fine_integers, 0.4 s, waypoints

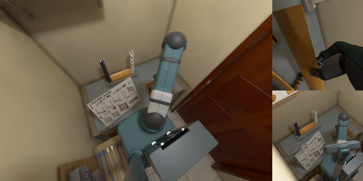R 389 -353 927, -9 -56 -82, 99 -12 -3, 2, tips 16 39 125, 24 56 126, 7 55 125. Base. Camera -1 140 1695, 45 -25 -86, -49 -87 0
38945,-35314,92688,20008,17917,-6581,178,1554,3864,12476,2369,5573,12556,691,5510,12536,0,0,0

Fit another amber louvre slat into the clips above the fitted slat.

43299,-33577,94358,26111,14865,-1913,0,1556,4359,12339,2313,5304,12467,663,5263,12420,-7,0,4
